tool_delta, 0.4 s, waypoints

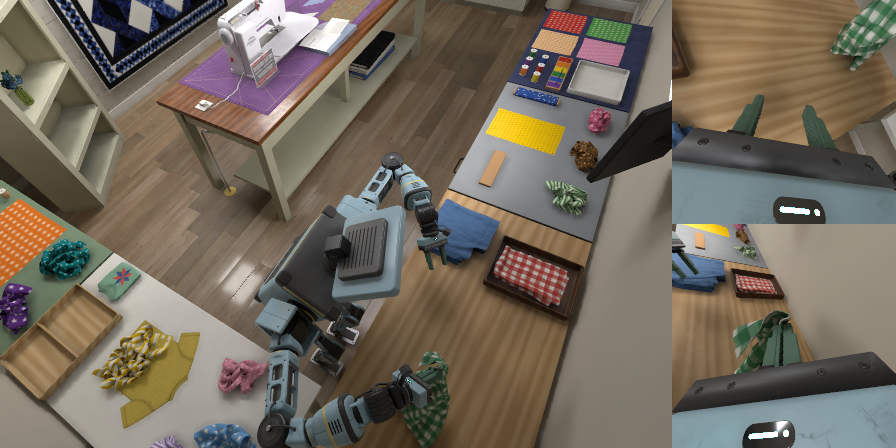R 201 1161 261, 82 36 45, 57 -54 -62, 2. L 303 1369 722, 20 65 -73, -89 -19 -42, 55. Base. Camera 1576, -6 82 56, 100 8 0

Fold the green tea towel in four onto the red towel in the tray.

R566537501488501471499 L500500500 B500500500
